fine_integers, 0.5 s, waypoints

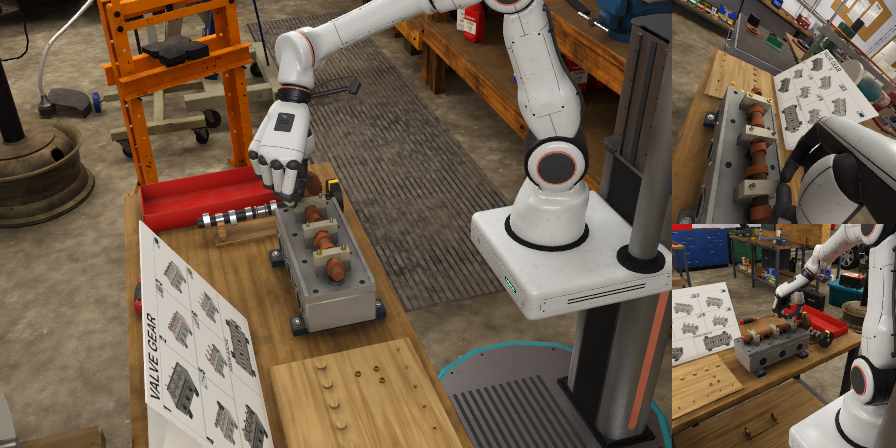R 565 -97 152, 2 -1 -100, 52 86 0, 0, tips 24 54 155, 26 78 156, 9 64 89, -14 61 80, -31 59 72. Base. Camera 758 1172 958, -17 -81 -56, -97 24 -5
56530,-9688,15239,8346,30049,-119,0,2377,5355,15456,2621,7816,15648,929,6383,8937,-1412,6148,7970,-3126,5897,7234,0,0,0

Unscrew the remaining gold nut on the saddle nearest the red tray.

56574,-9513,15045,474,31350,38,47,2578,6385,14917,2804,6866,15123,926,6391,8976,-1440,6149,7963,-3073,5895,7225,-6,0,-2
